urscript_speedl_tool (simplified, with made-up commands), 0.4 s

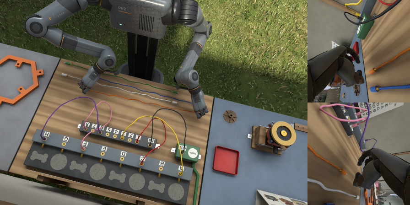R -277 1170 558, -57 81 10, -38 -15 -91, 11, tips 17 27 108, 26 66 108, 6 44 75, -13 40 67. L 374 1175 431, 56 82 -11, -3 16 99, 11, tips 17 -27 108, 26 -65 109, 6 -44 75, -13 -40 67. Base. Camera 1236, 8 92 37, 100 -9 0

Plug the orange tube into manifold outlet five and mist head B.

right: speedl(in_tool([0.009, -0.004, 0.022, -0.01, 0.00, 0.01]), a=5)
right: rq_move(225)
right: set_thumb([0.000, 0.000, 0.000])
right: set_index([0.000, 0.000, 0.000])
right: set_middle([0.000, 0.000, 0.000])
right: set_ring([0.000, 0.000, 0.000])
left: speedl(in_tool([0.007, 0.008, 0.015, 0.00, 0.00, 0.00]), a=5)
left: rq_move(224)
left: set_thumb([0.000, 0.000, 0.000])
left: set_index([0.000, 0.000, 0.000])
left: set_middle([0.000, 0.000, 0.000])
left: set_ring([0.000, 0.000, 0.000])
set_base([0.000, 0.000, 0.000])
